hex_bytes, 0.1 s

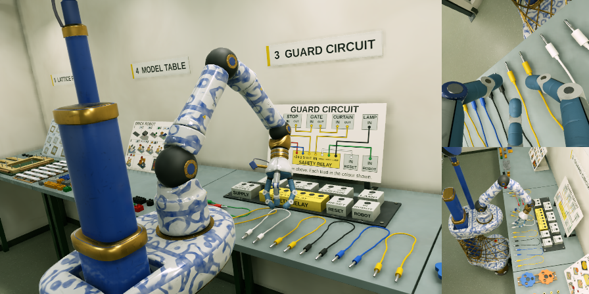R 128 466 1080, -18 80 -57, 22 60 77, 34, tips 0 -27 147, 20 12 147, -20 12 147. Base. Camera 1322, -3 24 97, 99 12 0

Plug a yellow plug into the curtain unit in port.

7EC82985487587D8A1CF580082281784C82C8247B482C824800800800
